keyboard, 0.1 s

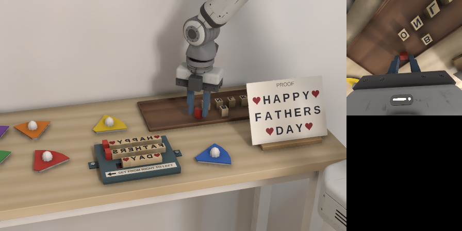R 73 712 1266, 0 100 1, 94 1 -33, 28. Base. Camera 743, 1 50 87, 100 -1 0

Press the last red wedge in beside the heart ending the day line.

> x28
